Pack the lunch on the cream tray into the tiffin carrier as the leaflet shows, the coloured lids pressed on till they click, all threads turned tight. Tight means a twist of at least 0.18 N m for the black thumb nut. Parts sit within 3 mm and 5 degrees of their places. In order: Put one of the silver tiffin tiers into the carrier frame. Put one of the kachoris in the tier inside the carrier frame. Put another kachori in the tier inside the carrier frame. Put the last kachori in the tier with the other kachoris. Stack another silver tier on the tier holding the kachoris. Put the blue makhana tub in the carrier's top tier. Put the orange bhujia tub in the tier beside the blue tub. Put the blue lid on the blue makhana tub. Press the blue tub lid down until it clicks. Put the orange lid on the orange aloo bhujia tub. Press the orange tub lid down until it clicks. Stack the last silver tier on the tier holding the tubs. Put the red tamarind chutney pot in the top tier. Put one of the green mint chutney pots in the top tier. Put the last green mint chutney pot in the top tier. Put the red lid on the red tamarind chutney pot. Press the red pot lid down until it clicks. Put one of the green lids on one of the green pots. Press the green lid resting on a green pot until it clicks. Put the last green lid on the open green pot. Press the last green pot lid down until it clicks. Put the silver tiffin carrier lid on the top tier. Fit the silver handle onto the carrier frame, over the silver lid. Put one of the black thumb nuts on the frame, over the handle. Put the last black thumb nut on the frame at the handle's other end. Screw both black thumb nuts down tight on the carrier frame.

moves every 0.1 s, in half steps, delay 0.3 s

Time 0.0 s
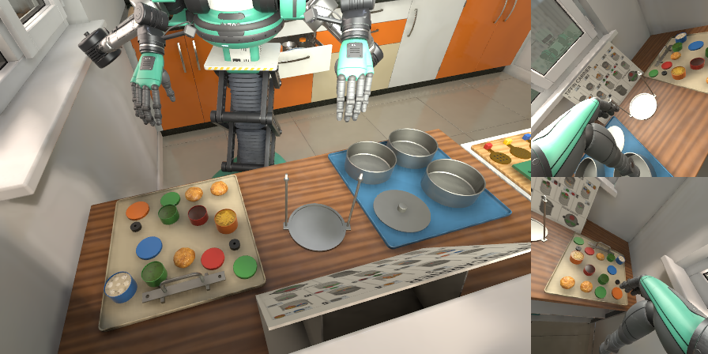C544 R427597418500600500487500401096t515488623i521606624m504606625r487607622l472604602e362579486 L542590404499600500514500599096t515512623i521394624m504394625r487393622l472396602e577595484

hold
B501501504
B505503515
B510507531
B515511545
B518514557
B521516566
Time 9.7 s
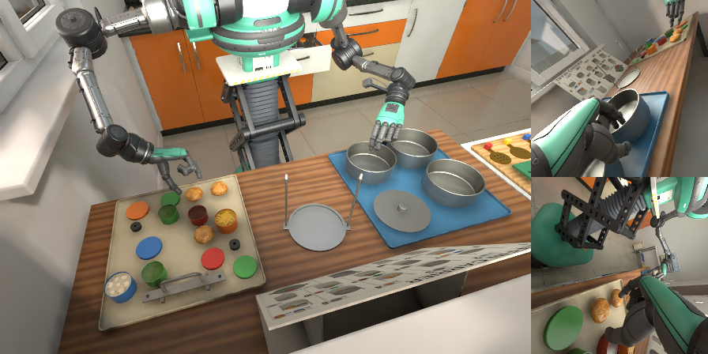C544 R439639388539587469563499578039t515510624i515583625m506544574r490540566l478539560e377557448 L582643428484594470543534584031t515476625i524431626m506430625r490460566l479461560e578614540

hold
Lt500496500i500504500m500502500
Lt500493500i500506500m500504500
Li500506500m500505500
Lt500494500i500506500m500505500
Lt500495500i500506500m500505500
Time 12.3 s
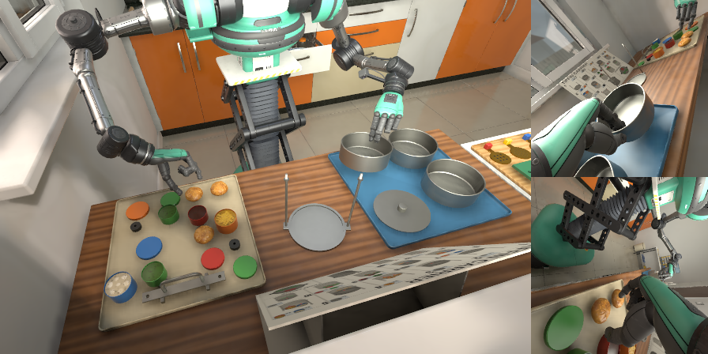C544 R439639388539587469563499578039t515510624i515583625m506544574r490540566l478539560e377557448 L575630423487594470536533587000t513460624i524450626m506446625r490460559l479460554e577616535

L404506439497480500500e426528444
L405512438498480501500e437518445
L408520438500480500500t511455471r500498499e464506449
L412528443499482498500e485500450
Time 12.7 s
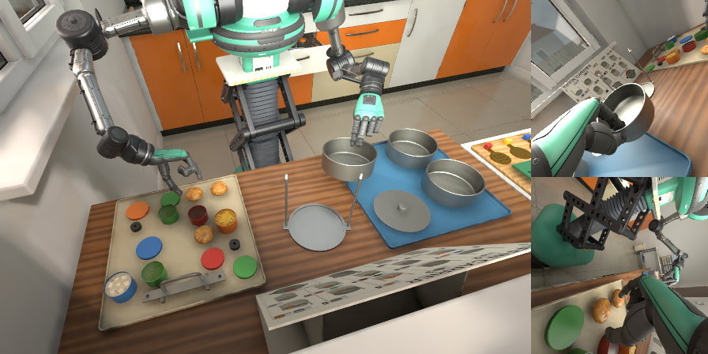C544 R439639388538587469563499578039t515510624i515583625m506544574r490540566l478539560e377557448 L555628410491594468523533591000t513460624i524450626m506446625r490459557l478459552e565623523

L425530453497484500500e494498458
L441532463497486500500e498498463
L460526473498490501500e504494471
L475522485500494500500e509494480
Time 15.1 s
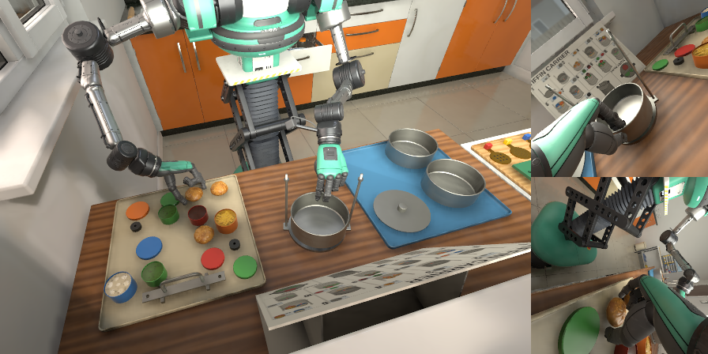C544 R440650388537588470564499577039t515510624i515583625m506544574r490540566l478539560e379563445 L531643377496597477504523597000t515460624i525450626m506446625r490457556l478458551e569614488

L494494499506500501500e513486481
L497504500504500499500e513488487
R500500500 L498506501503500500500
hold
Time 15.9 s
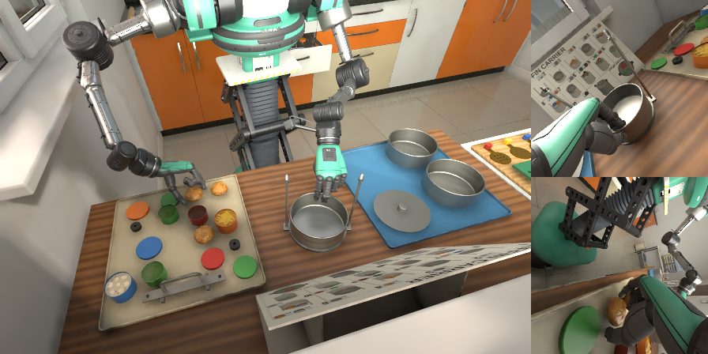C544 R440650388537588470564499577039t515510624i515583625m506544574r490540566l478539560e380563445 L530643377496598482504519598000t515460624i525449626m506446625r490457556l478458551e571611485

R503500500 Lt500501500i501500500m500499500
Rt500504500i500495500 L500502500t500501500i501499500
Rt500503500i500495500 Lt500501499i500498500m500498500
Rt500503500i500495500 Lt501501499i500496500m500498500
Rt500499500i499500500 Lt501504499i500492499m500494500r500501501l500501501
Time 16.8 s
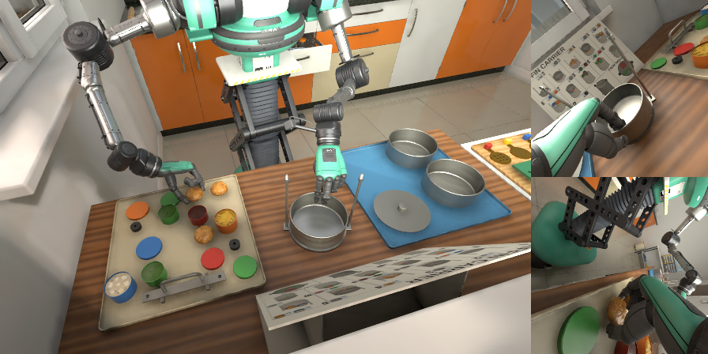C544 R440650388537588470564499577030t515515624i515577625m506544574r490540566l478539560e380564445 L530643376496598482504519598011t515467624i525442626m506439625r490458556l478459551e571611485

Li499502500l501501503
L500494500r500501505
L500478500t500499500l500501503
R500498500 L503456500500498500500
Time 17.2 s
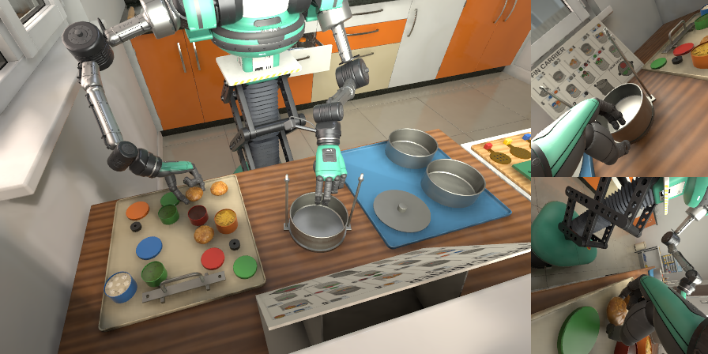C544 R440650388537588470564499577029t515516624i515576625m506544573r490540565l479539558e380564445 L530643376496598481504519598026t515474624i524432625m506433625r491460564l479460556e571611485

L517432505499488498500
R500494500499500498500 L534418511497478500500l500499501
R500478500 L562426519494470499500
R503460497500504500500 L586444526494466499500
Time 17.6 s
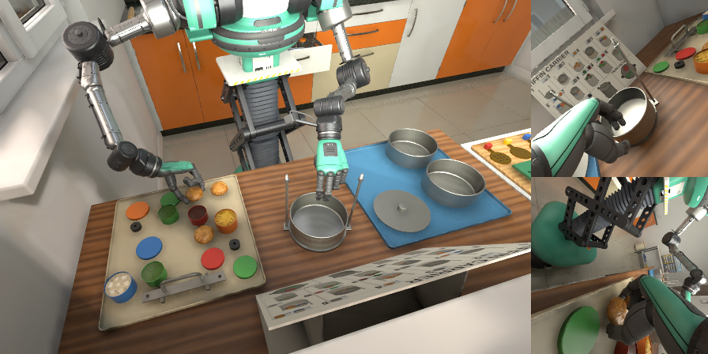C544 R440650388537588470564499577029t515516624i515576625m506544573r490540564l479539558e380564445 L531635377497598481500519598025t515473624i524433625m506433625r490460566l479462559e572610484

R515438490500514500500 L599462530496464498500
R526420479500524500500 L608474531496464498500
R542416466500530500500 L609486532495466497500e538498536
R556418454500532500500 L608492531495466497500
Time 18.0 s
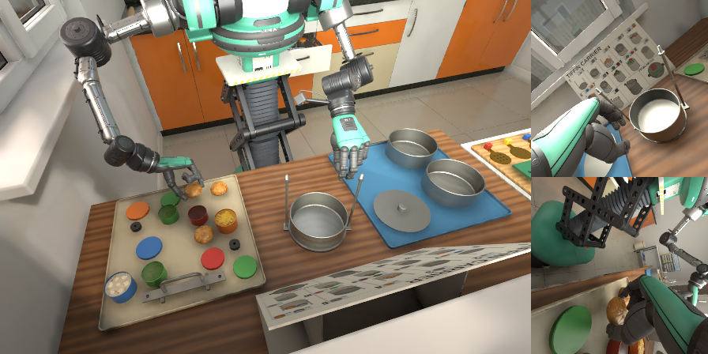C544 R441642387537587468567499574029t515516624i515576625m506544572r490540564l479539558e378559446 L547622381502597477478523595025t515473624i524433625m506433625r490460566l479461559e576610488

R565424447502532499500 L609500530496468495500
R570428443500532500500 L609504530497468497500
R575434444500532500500 L608512531497468497500
R578438444499532498500e527520460 L605520531496466495500
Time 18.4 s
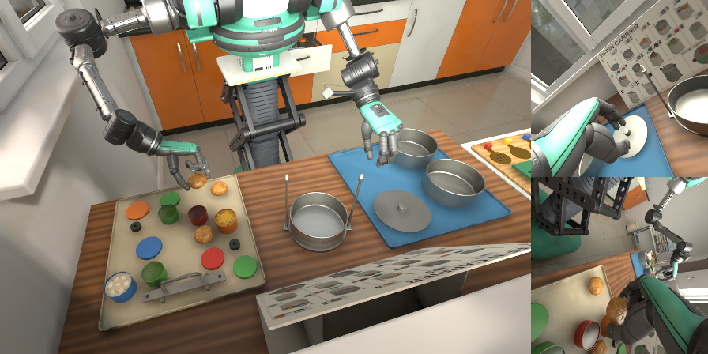C544 R452625378529588461582499557029t515516624i515576625m506544572r490540564l479539558e378557446 L571620388510596475456527586025t515473624i524433625m506433625r490460566l479461559e583610496

R582442446499530498500 L601528529496468495500
R585444446499530498500 L597532527496470495500e516496529
R588450449500532500500 L582534521497474497500
R592452451500532500500 L565534517497476497500
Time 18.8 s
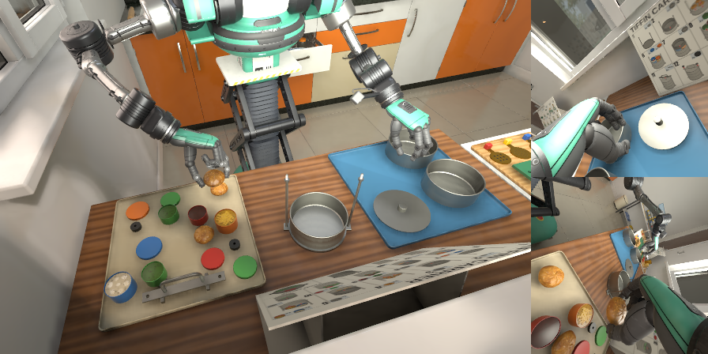C544 R468612365519587456593498538029t515516624i515576626m506544572r490540564l479539558e384562438 L593624395518595476438530572025t515473624i524433625m506433625r490460566l479461559e587611504

R595458456500532500500 L544530513499484496500
R599464460497532500500 L528520508500490497500
R604474466497530500500 L514510504500494500500
R608484474500530500500
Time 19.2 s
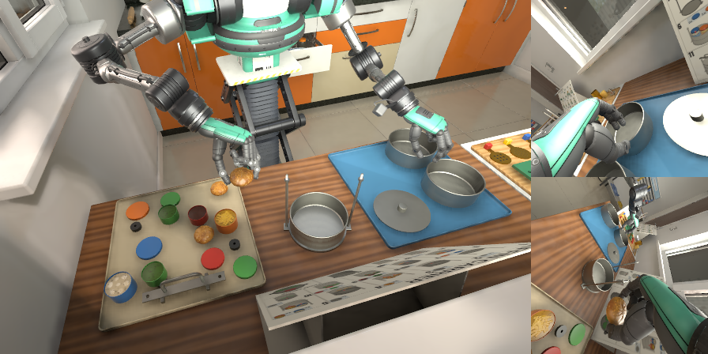C544 R487602355509588453599498516029t515516624i515576626m506544572r490540564l479539558e397566425 L608631399524595478427532561025t515473624i524433625m506433625r490460566l479461559e588611508

R608506484500530500500e593506455
R606530494497530500500e589510466 L498500501
R591560503497524500500
R572584509500518500500
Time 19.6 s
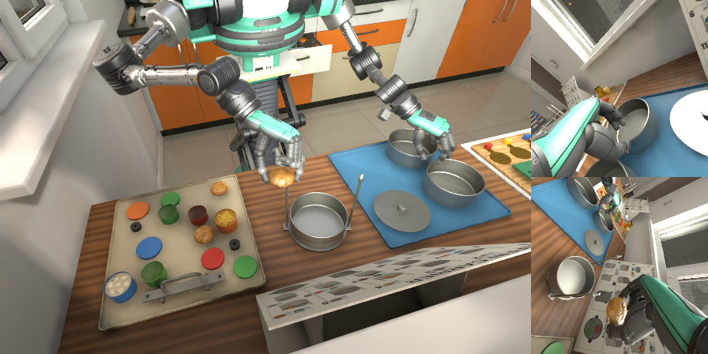C544 R509598349499588452600498494029t515516624i515576625m506544572r490540564l479539558e416568414 L610633399524595479426532559025t515473624i524433625m506433625r490460566l479461559e588611508

R546600509500514500500
R526606507500510500500
R509598505500506500500
R504580505
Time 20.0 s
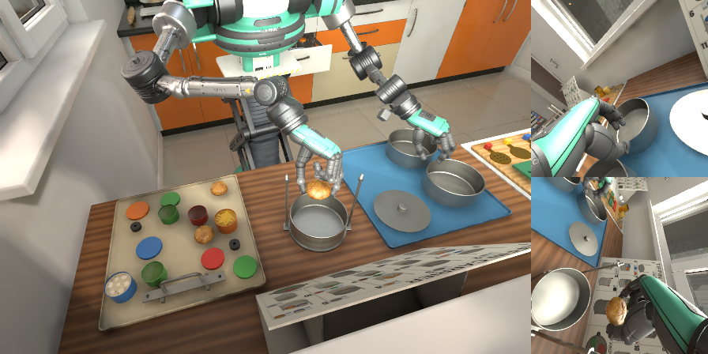C544 R525613350492587452598498479029t515516624i515576626m506544572r490540564l479539558e430574412 L610633399524595479426532559025t515473624i524433625m506433625r490460566l479461559e588611508

R500556503
R500538503
R498520501
hold
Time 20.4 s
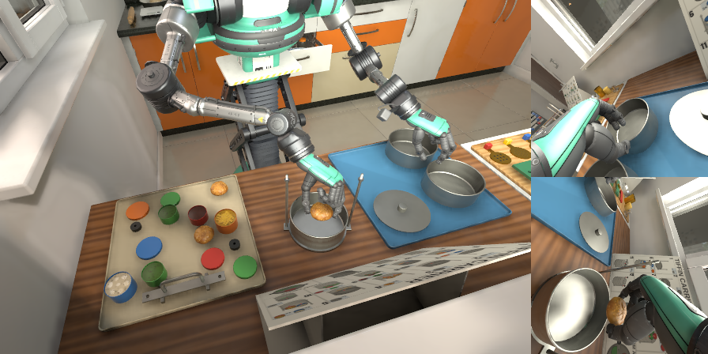C544 R527630351490587453597498476029t515516624i515576626m506544572r490540564l479539558e432581414 L610633399524595479426532559025t515473624i524433625m506433625r490460566l479461559e588611508

hold
hold
R501512494500502500500 Lt500503500i500497500m500497500
R502528490
R502544493e514508501 Lt500502500
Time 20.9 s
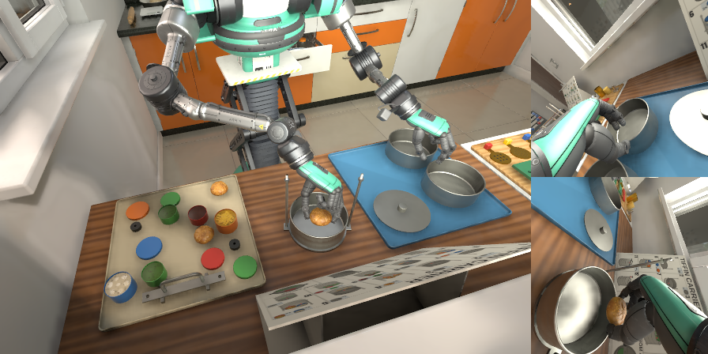C544 R526633351490587452597498477029t515516624i515576626m506544572r490540564l479539558e433582415 L610633399524595479426532559025t515473624i524433625m506433625r490460566l479461559e588611508

R502552496
R502546499
R498540501
R500528503
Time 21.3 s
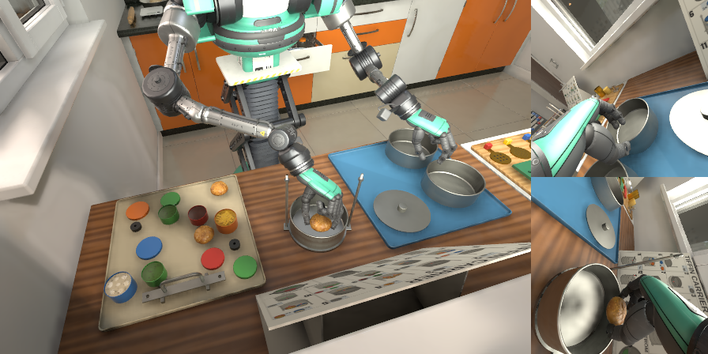C544 R527640349490587453597498476029t515516624i515576626m506544572r490540564l479539558e435584415 L610633399524595479426532559030t515476624i524431625m506431625r490460566l479461559e588611508

R500522500
hold
hold
hold
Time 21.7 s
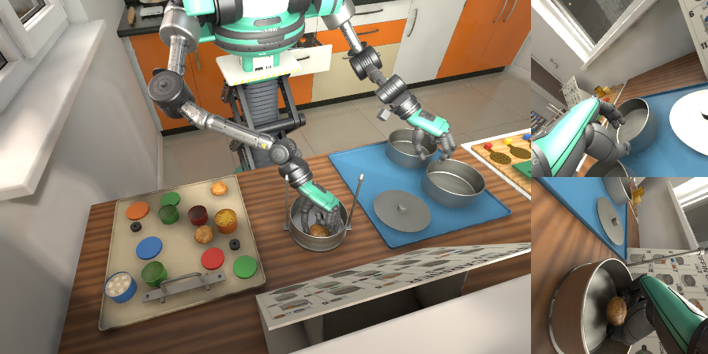C544 R527647349490587452597498476029t515516624i515576626m506544572r490540564l479539558e437587417 L610633399524595479426532559030t515476624i524431625m506430625r490460566l479461559e588611508

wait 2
Rt500501500i500499500
Rt500499500i500499500
Ri500501500
Rt500498500i500502500
Rt500497500i500503500
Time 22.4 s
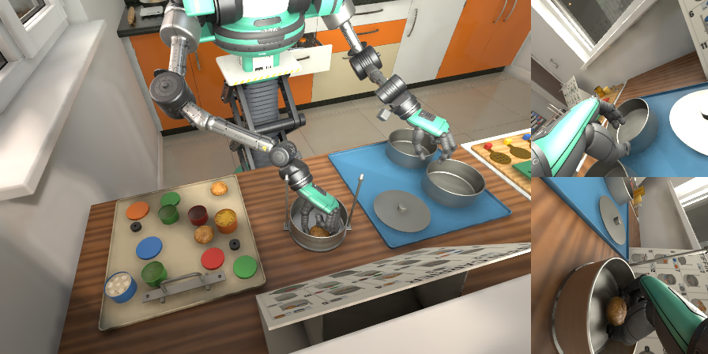C544 R527648349490587452597498476029t515515624i515576626m506544572r490540564l479539558e437587417 L610633399524595479426532559030t515476624i524431625m506430625r490460566l479461559e588611508

hold
Rt500499500i500502500
Rt500501500i500502500m500500501r500500501l500500501
R498490501i500501500
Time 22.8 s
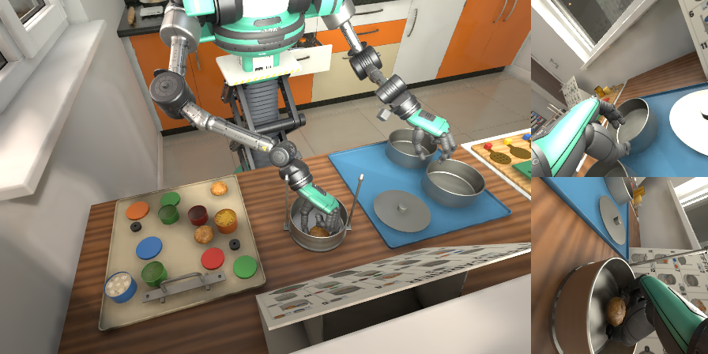C544 R527648349490587452597498476033t515513624i515579626m506544572r490540564l479539558e437587417 L610633399524595479426532559030t515476624i524431625m506430625r490460566l479461559e588611508

R498472501
R500444500m500500501r500500501
R501418502
R496402498504502499500
R488394492509502498500
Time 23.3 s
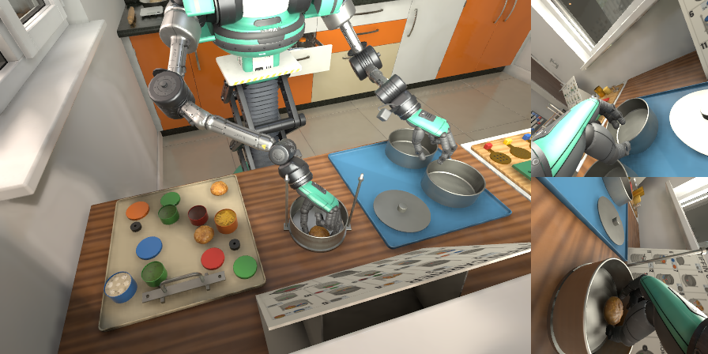C544 R527644349490587452597498476033t515514624i515580626m506544573r490540565l478539559e435585416 L610633399524595479426532559030t515476624i524431625m506430625r490460566l479461559e588611508

R476396481512504498500
R461406468515504496500e482452484
R440428458519506495500
R420452452523508494500
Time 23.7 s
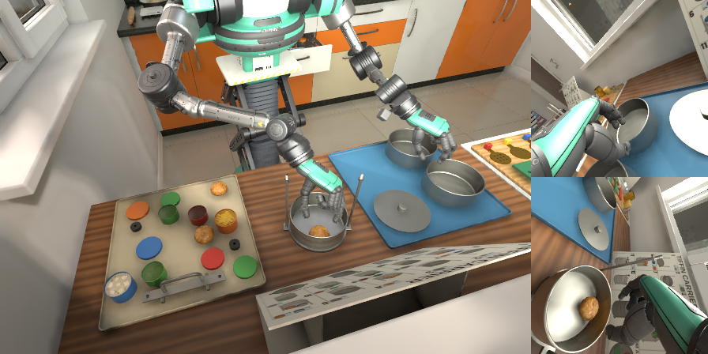C544 R525624348490589456597498475033t515514624i515580626m506544574r490540566l478539559e432577413 L610633399524595479426532559030t515476624i524431625m506430625r490460566l479461559e588611508

R405480456523508494500
R397504465522506492500
R394524481522506492500
R397534494519508492500
